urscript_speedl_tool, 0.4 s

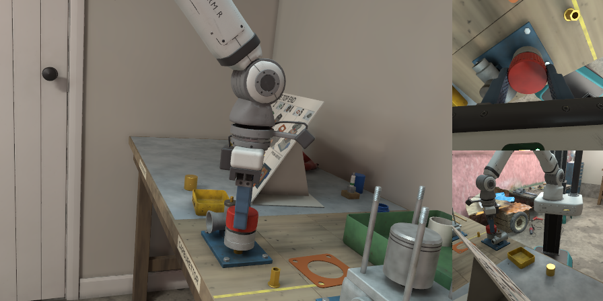R 50 230 604, 0 100 0, -14 0 -99, 51. Camera 307, 2 20 98, 100 -10 0

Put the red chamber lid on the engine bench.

speedl(in_tool([0.000, 0.000, -0.015, 0.00, 0.00, 0.00]), a=5)
rq_move(159)
